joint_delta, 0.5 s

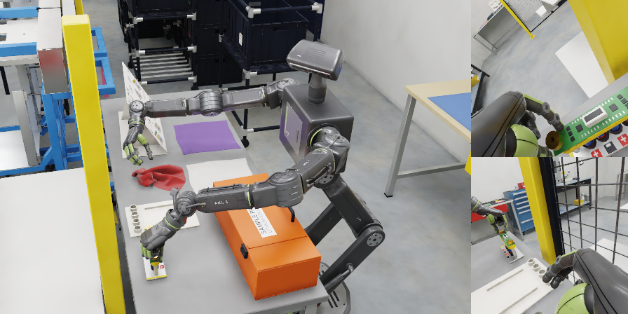R joints 76 17 -42 18 107 -84 -31, 637 -136 142, -39 64 -66, 79 60 12, 40, tips 15 19 125, 24 74 125, 7 74 125, -10 40 66, -22 39 59. L joints 100 44 -116 67 85 -42 32, 663 338 95, 0 0 -100, -100 -4 0, 3, tips -2 -33 125, 31 -60 125, 6 -44 75, -10 -41 67, -21 -40 60. Torso joints 418. Base. Camera 758 1541 1257, -23 -80 -55, -97 25 3

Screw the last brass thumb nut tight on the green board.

R500500500501500500500501t500500500m500500500r500500500l500500499 L500501500500500500499513t518507499i484493499m500500499r500500499l500500500 B500500500
